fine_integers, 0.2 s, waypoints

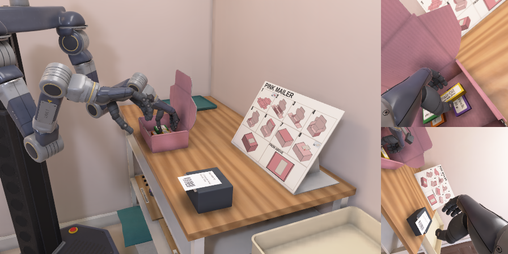R 551 -217 1107, 57 0 -82, 53 76 37, 47, tips 15 16 124, 21 78 126, 4 78 126, -13 78 122, -28 81 109. L 491 197 916, 0 0 -100, -82 -57 0, 41, tips 15 -19 125, 21 -74 126, 4 -74 125, -13 -75 122, -28 -77 110. Base. Camera 895 -950 1419, -23 90 -38, 97 25 0
55102,-21735,110727,8773,23980,2790,4678,1456,1611,12443,2056,7804,12586,354,7775,12556,-1252,7831,12157,-2762,8051,10902,49071,19665,91623,27861,-14476,-20,4056,1539,-1863,12481,2132,-7418,12550,380,-7420,12520,-1258,-7531,12181,-2752,-7710,10959,0,0,0

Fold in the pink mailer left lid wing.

55079,-21717,110743,8771,23978,2787,4672,1463,1620,12445,2053,7823,12587,357,7781,12552,-1249,7836,12153,-2760,8028,10883,47962,20371,97048,26425,-17995,1253,4083,1550,-1873,12483,2129,-7471,12546,384,-7347,12509,-1255,-7538,12177,-2754,-7695,10940,-3,-8,-2
